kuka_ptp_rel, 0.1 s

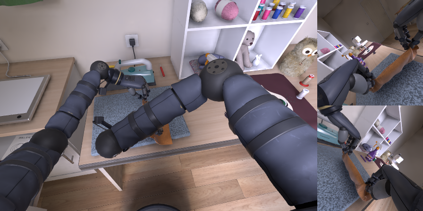R joints 89 -12 -117 98 60 -115 154, 438 28 856, 26 -23 -94, 70 -62 34, 0, tips 15 40 123, 21 52 126, 3 49 124, -12 46 120, -27 49 109. L joints 49 18 -32 63 89 -80 -71, 603 64 856, 0 -34 -94, -1 94 -34, 0, tips 15 -39 123, 22 -50 126, 3 -47 125, -12 -47 121, -27 -48 109. Torso joints 659. Base. Head 0 50. Camera 127 0 1366, 64 0 -76, 0 -100 0

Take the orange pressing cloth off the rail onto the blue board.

R: PTP_REL {A1 -0.20, A2 0.03, A3 -0.10, A4 -0.14, A5 -0.22, A6 0.08, A7 -0.04}
R: GRIP(0.4)
L: PTP_REL {A1 0.08, A2 0.00, A3 0.03, A4 -0.24, A5 0.02, A6 -0.07, A7 -0.18}
